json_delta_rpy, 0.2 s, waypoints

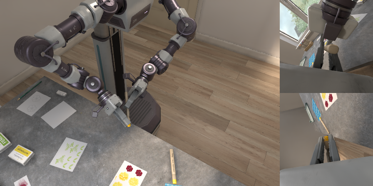R 371 -472 105, 86 -15 -49, -48 7 -87, 14. L 321 -426 137, 10 -98 -15, -49 8 -87, 14. Camera 699 -883 871, -37 57 -73, 84 55 -1

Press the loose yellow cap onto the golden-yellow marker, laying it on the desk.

{"right": {"position": {"x": 2.3, "y": -1.8, "z": -2.2}, "rotation": {"roll": 0.3, "pitch": 0.0, "yaw": 0.4}, "grip": 0.01}, "left": {"position": {"x": 2.4, "y": -1.8, "z": -0.8}, "rotation": {"roll": 0.0, "pitch": -0.1, "yaw": 0.2}, "grip": 0.00}}
